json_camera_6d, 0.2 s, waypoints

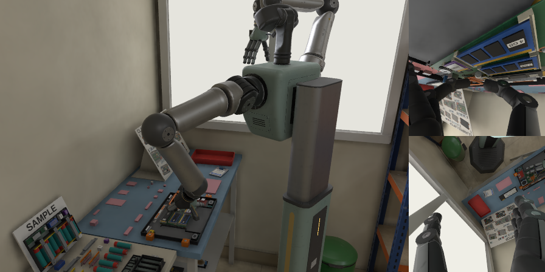R 255 -362 1575, 0 94 33, -70 24 -67, 126, tips 0 -75 145, 23 74 147, 0 74 147, -23 74 147. L -107 306 1414, -31 50 81, -86 22 -46, 20, tips 0 20 129, 23 -103 129, 0 -18 131, -23 -102 129. Base. Camera 790, 0 -94 -34
{"right": {"position": [0.255, -0.362, 1.575], "rotation": [0.710, 0.236, -0.663, -0.704, 0.236, -0.670], "gripper": 0.126, "thumb": [0.000, -0.075, 0.145], "index": [0.023, 0.074, 0.147], "middle": [0.000, 0.074, 0.147], "ring": [-0.023, 0.074, 0.147]}, "left": {"position": [-0.107, 0.306, 1.414], "rotation": [0.409, 0.837, -0.363, -0.858, 0.219, -0.464], "gripper": 0.020, "thumb": [0.000, 0.020, 0.129], "index": [0.023, -0.103, 0.129], "middle": [0.000, -0.018, 0.131], "ring": [-0.023, -0.102, 0.129]}, "base": [0.000, 0.000, 0.000]}

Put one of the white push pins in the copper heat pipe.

{"right": {"position": [0.255, -0.362, 1.575], "rotation": [0.710, 0.235, -0.664, -0.704, 0.235, -0.670], "gripper": 0.126, "thumb": [0.000, -0.075, 0.145], "index": [0.023, 0.074, 0.147], "middle": [0.000, 0.074, 0.147], "ring": [-0.023, 0.074, 0.147]}, "left": {"position": [-0.108, 0.316, 1.418], "rotation": [0.411, 0.836, -0.363, -0.858, 0.219, -0.465], "gripper": 0.021, "thumb": [0.000, 0.020, 0.129], "index": [0.023, -0.103, 0.129], "middle": [0.000, -0.019, 0.131], "ring": [-0.023, -0.102, 0.129]}, "base": [0.000, 0.000, 0.000]}
